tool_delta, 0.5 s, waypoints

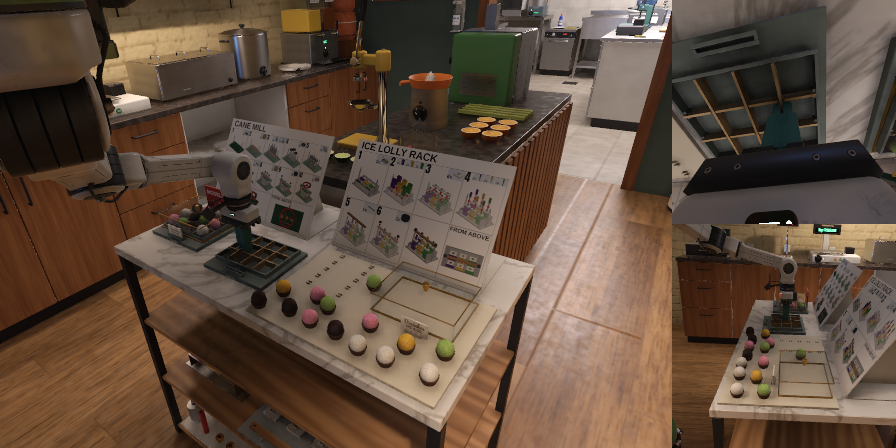R -268 600 1007, 0 100 0, -82 0 57, 2. Base. Camera 1450, -2 47 88, 100 4 0

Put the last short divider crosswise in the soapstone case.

R500500504500500500515 B500500500
